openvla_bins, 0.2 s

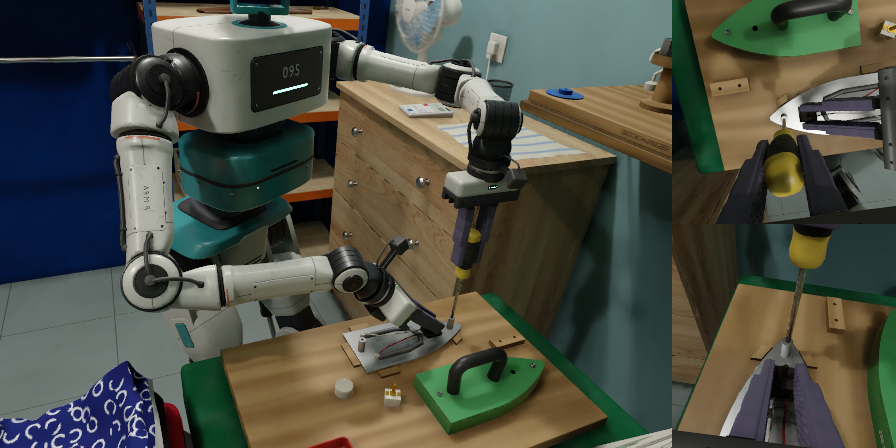R 188 191 991, 66 45 60, 40 47 -79, 21. L 241 59 937, -7 87 49, -92 13 -37, 29. Base. Camera 1395, 7 -87 -49

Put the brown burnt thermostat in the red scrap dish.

126 115 115 128 131 130 2 128 128 128 128 128 128 0 128 128 128
